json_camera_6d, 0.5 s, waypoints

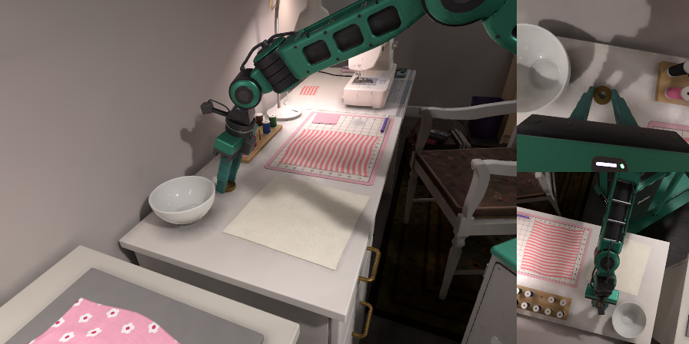R -86 28 881, -23 76 61, 42 -49 76, 42. Camera 1241, -8 -86 -51
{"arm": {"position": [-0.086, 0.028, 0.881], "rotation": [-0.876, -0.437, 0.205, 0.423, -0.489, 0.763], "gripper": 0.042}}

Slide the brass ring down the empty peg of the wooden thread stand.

{"arm": {"position": [-0.081, -0.028, 0.876], "rotation": [-0.875, -0.438, 0.206, 0.423, -0.488, 0.763], "gripper": 0.032}}
